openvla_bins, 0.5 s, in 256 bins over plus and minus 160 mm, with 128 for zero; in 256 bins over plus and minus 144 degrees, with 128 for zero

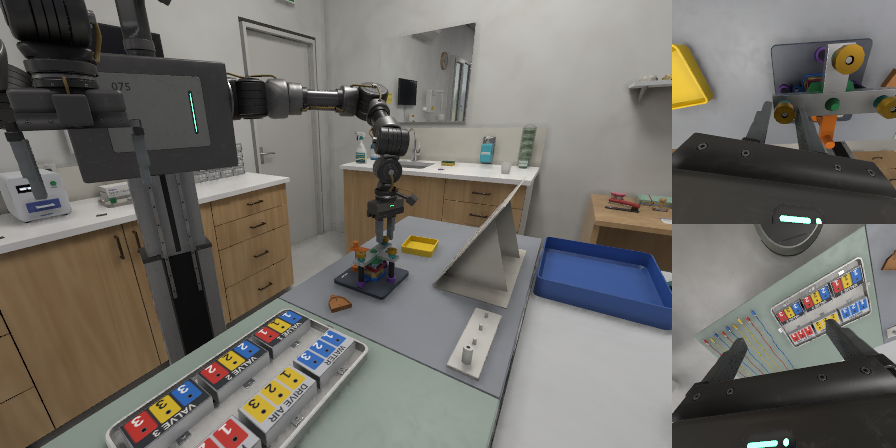R -340 -58 428, 3 94 33, 80 -22 55, 110. L 151 41 933, 2 94 34, -80 22 -56, 34. Camera 465, -3 -94 -33

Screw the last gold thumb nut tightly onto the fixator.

128 128 128 128 128 128 255 128 128 128 128 128 128 44
